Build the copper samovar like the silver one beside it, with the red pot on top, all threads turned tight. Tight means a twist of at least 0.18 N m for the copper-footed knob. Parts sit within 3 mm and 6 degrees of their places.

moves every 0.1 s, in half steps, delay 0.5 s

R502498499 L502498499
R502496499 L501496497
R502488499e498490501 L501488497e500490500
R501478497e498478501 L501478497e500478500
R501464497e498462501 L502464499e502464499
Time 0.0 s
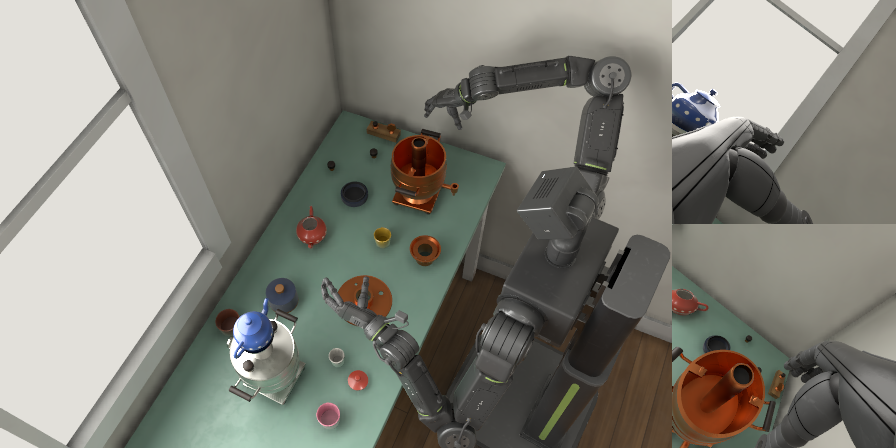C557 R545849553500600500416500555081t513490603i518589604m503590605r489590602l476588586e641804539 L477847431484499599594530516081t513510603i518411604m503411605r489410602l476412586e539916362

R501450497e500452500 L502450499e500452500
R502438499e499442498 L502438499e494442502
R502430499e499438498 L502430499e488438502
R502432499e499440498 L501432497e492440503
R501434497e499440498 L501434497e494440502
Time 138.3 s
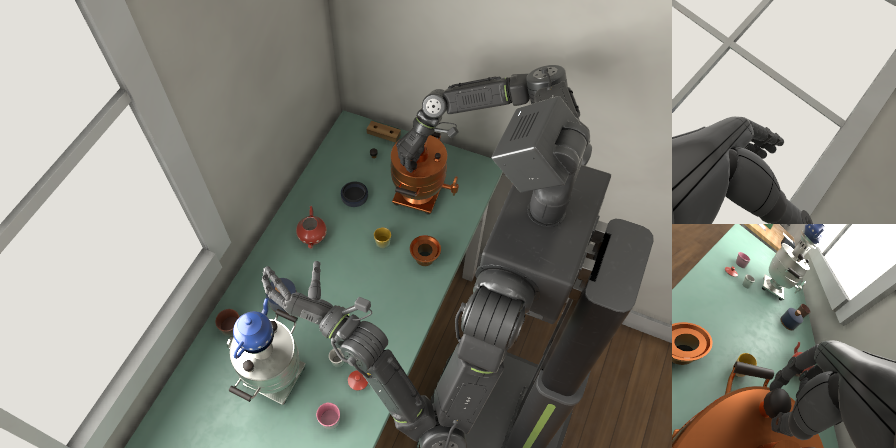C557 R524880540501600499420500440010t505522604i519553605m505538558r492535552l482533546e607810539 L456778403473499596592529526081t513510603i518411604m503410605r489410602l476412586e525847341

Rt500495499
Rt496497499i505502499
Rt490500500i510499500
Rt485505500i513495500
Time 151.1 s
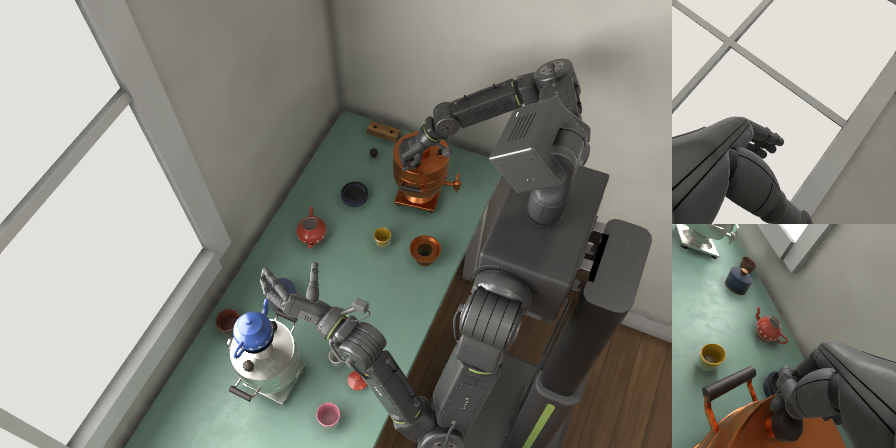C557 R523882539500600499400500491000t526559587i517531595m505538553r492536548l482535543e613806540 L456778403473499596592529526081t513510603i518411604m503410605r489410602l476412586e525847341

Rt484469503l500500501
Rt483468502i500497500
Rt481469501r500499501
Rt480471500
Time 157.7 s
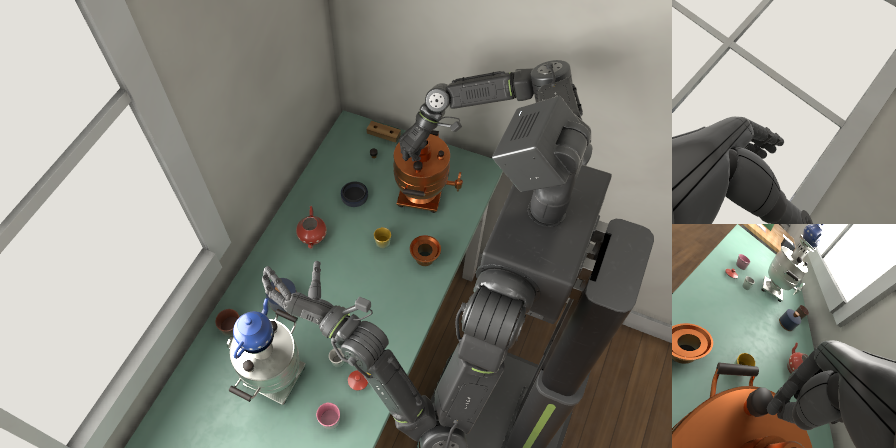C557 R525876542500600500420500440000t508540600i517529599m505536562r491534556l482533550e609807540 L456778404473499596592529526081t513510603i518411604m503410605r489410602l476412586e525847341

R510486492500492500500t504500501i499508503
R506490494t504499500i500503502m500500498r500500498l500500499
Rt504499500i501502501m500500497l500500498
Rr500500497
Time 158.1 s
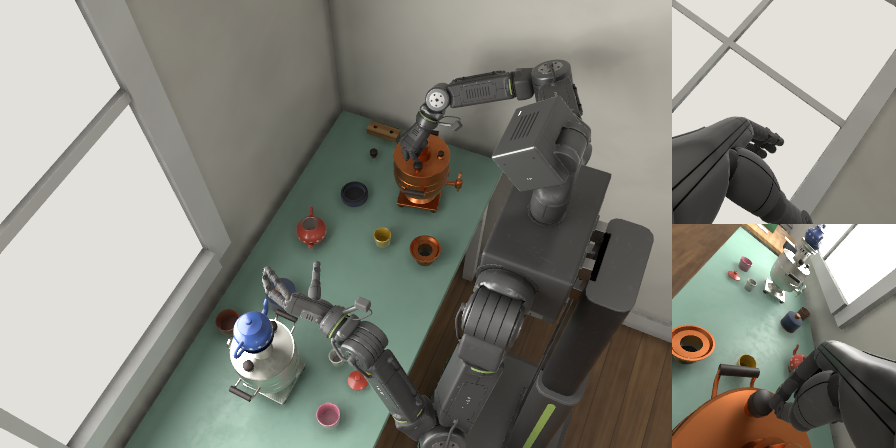C557 R526875541500600500422500437000t507536603i516536602m505536562r491534556l482533550e610806540 L456778404473499596592529526081t513510603i518411604m503410605r489410602l476412586e525847341

Rm500500497l500500498
Rr500501498
Rt503498500i501504501
Rt503494501i501507502
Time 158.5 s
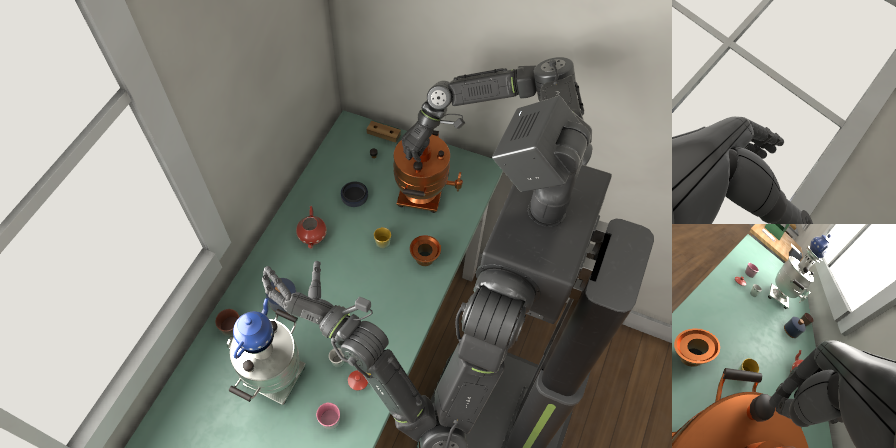C557 R527873540500600500424500435000t507538602i516537603m505536561r491534554l482533549e611805541 L456778404473499596592529526081t513510603i518411604m503410605r489410602l476412586e525847341

Rt503484502i500517504m500500503r500500502l500500501
Rt502478502i499525504m500500504r500499503l501499502
Rt502481501i498522501m500500504
Rt501489500r500500502l500500501
Ri498505499l500500501
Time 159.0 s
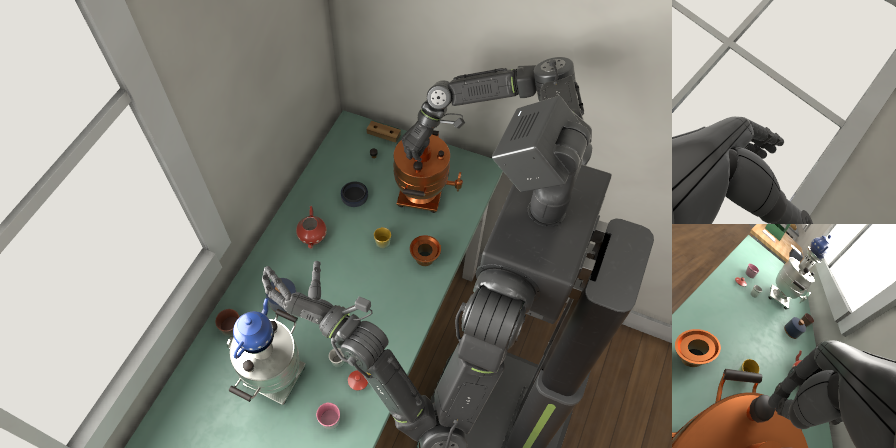C557 R527873540500600500424500435000t508538602i517537603m505536558r492534552l482533547e611805541 L456778404473499596592529526081t513510603i518411604m503410605r489410602l476412586e525847341

Ri498501500
Rt501500501l500500501
hold
Ri499500500
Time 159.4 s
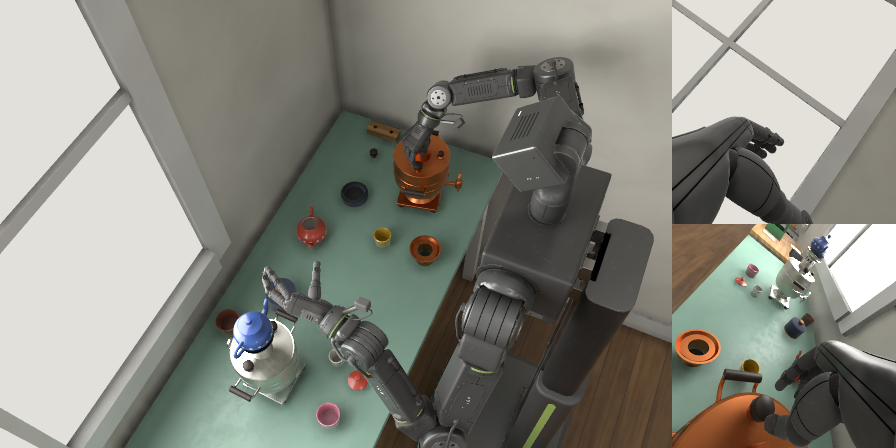C557 R527873540500600500424500435020t511517604i516562606m505536562r492534555l482532549e611805541 L456778404473499596592529526081t513510603i518411604m503410605r489410602l476412586e525847341

Rt501501500i499499499
hold
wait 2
R503514497
R503530497501498502500t501507499i501495500
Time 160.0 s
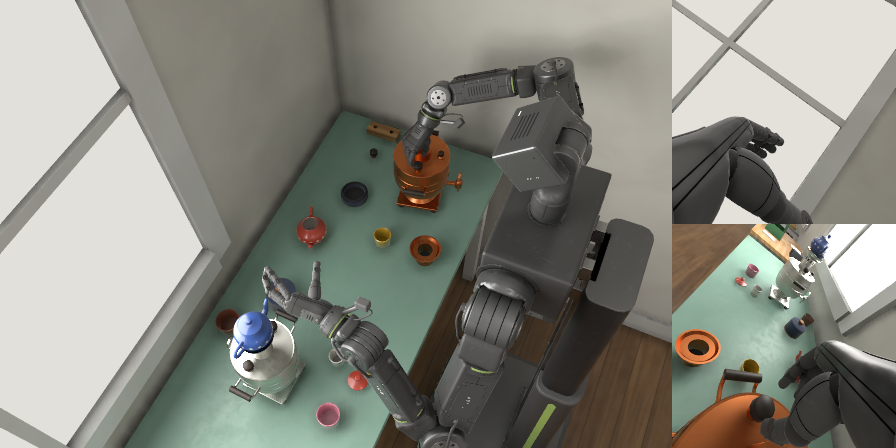C557 R527873540500600500424500435020t512516604i513562605m505536562r492534555l482533550e611805541 L456778404473499596592529526081t513510603i518411604m503410605r489410602l476412586e525847341

R502542495t501501500i500499500
R502542495t501509499i501492499m500500499r500500499l500500499
R501530497t500497500i499502500m500501500r500500501l501500500
hold
R501506497t499495501m500500501r500500501l500500501
Rt500498501
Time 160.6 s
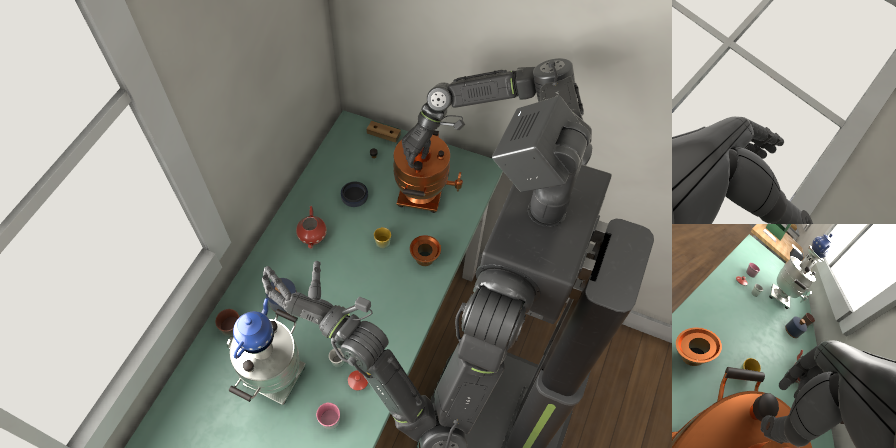C557 R528877540500600500425500434016t513520604i513560605m505536562r492534555l482533550e610807540 L456778404473499596592529526081t513510603i518411604m503410605r489410602l476412586e525847341

hold
Rt500501500
hold
hold
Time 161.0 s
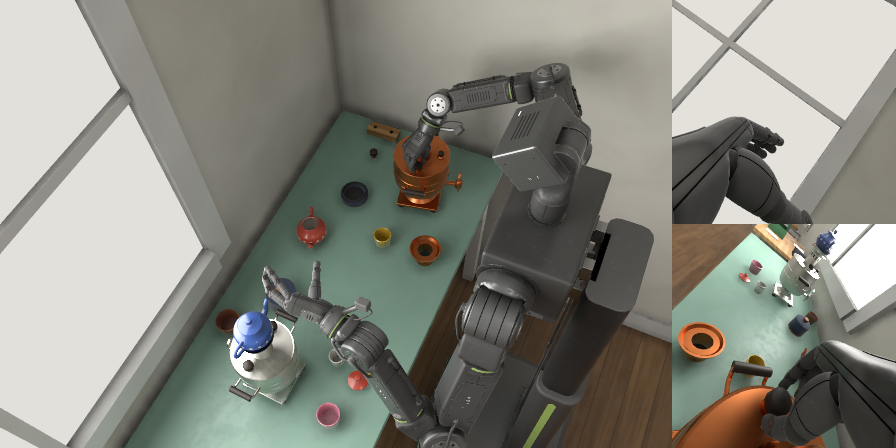C557 R528881540500600500425500434019t513517604i513561605m505537562r492534556l482533550e609809539 L456778404473499596592529526081t513510603i518411604m503410605r489410602l476412586e525847341

Rt500506500i500496501
hold
Rt500506500i500496500
Rt500501500i500493500
Ri500493499
Rt501510498i501491498r500500499
Rt503529489i504475489m500500498r500500498l501500498
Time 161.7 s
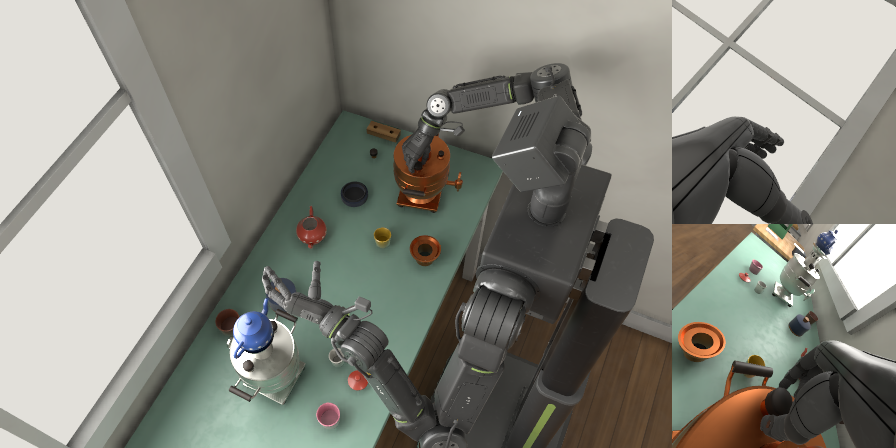C557 R528881540500600500425500434015t513520605i513559606m505536563r492534556l482533550e609809539 L456778404473499596592529526081t513510603i518411604m503410605r489410602l476412586e525847341

Rt506543476i508463477m500500497r500500497
Rt507546471i507460472
R501498497500498500500m500500497r500500498l501500498
R499498498t507544472m500500497r500500498
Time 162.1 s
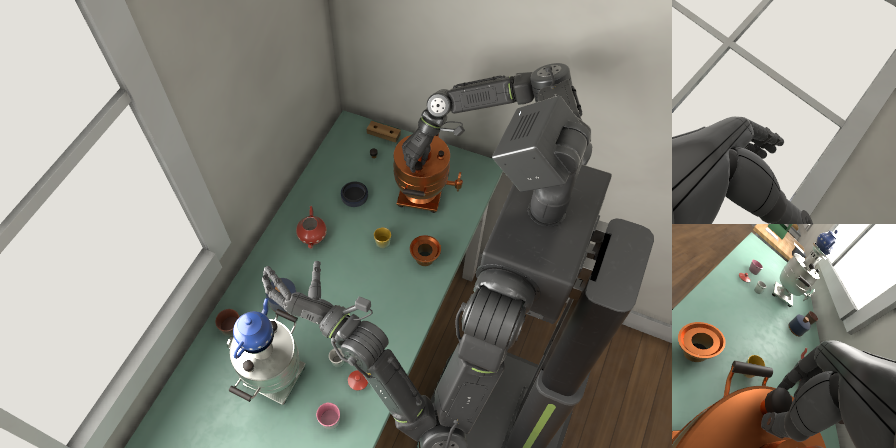C557 R528881539500600500425500434013t513520605i513556606m505536563r492534556l482533550e609809539 L456778403473499596592529526081t513510603i518411604m503410605r489410602l476412586e525847341

R497502499t508542473i508458472r500500498l501500498
R495504498t508541474m500500497r500500498l500500498
R495506498
R495508498500504500500m500500497r500500498l500500498
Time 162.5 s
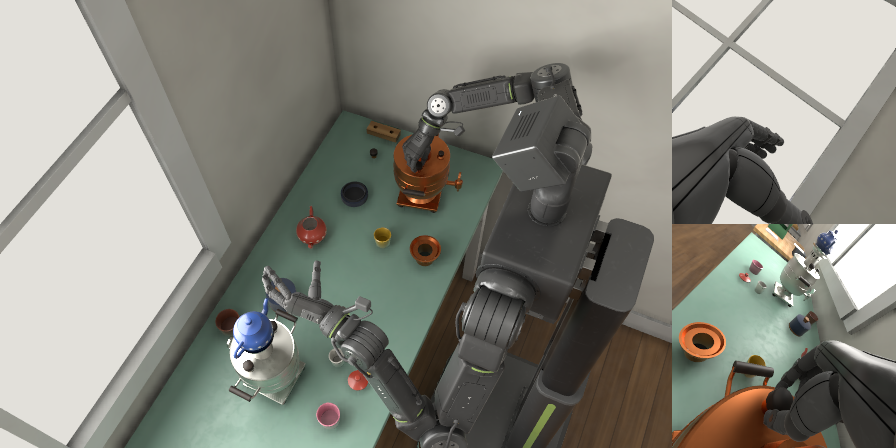C557 R528881540500600500425500434009t512525604i514556605m505536559r492534553l483533548e610809539 L457778404473499596592530526081t513510603i518411604m503410605r489410602l476412586e525847341

R497506497500512500500
R497506499500520500500
R496506499501524502500t509542473i508458473m500501498r500501498l500501499
R496506499501526502500
R496506499500526500500
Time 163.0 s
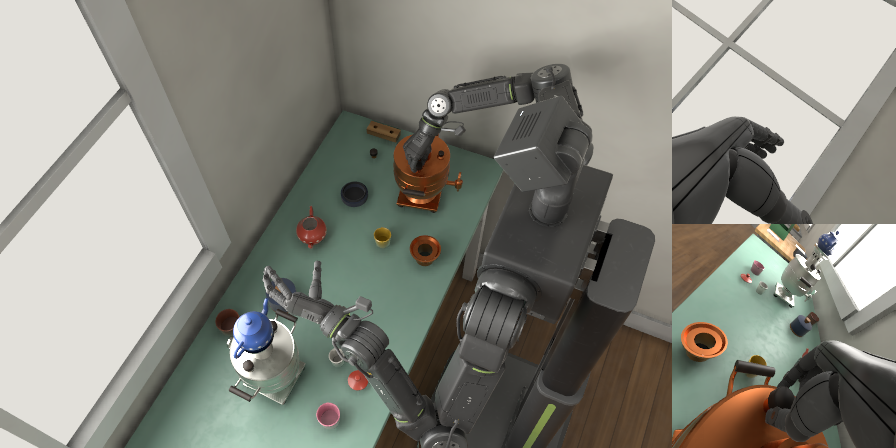C557 R528881540500600500425500433009t512525604i514556605m505537556r492534551l482533546e609809539 L457778404473499596592530526081t513510603i518411604m503410605r489410602l476412586e525847341

R496506499500526500500
R496506499500526500500
R496506501500528500500t514542473r500501499l500501499
R494506502500528500500
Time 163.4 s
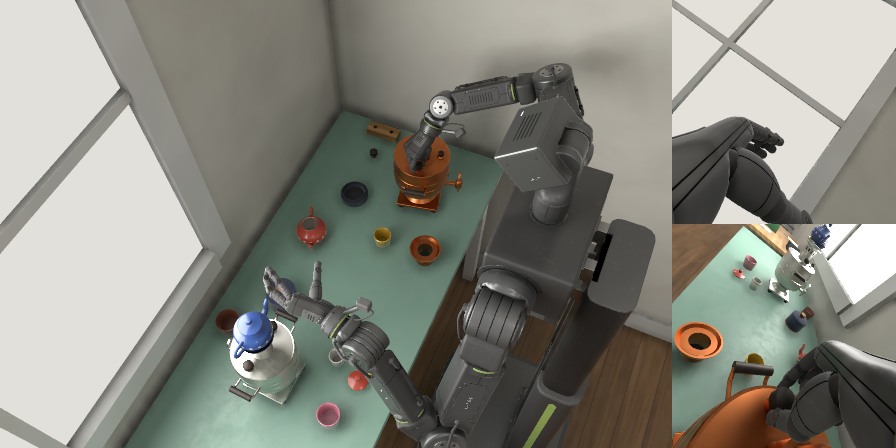C557 R528881539499600500419500441009t510525604i514556604m505537553r492534549l482533544e611808539 L457778403473499596592530526081t513510603i518411604m503410605r489410602l476412586e525847341

R494506502500528500500
R494506502500528500500
R494506502500522500500t517543472i507460474r499501499l500501500
R495506504500516500500
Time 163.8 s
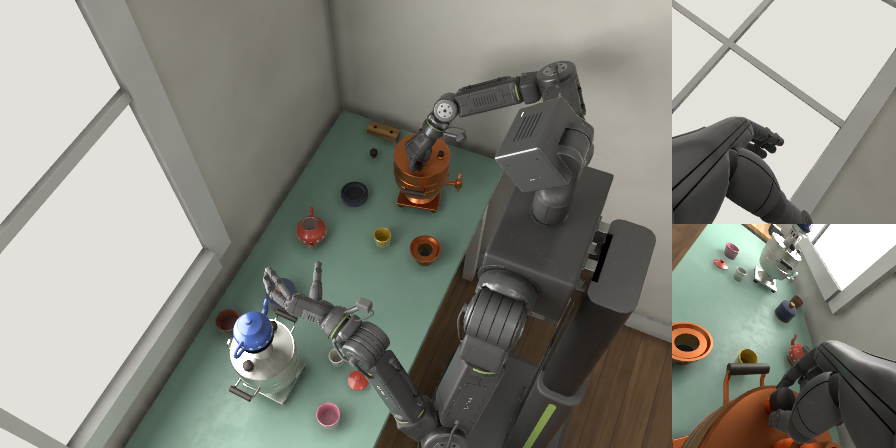C557 R528881539500600500412500452009t507525603i515555604m505538552r492535548l482534544e613807540 L457778403473499596592530526081t513510603i518411604m503410605r489410602l476412586e525847341

hold
Rt520543472i507461475
hold
hold
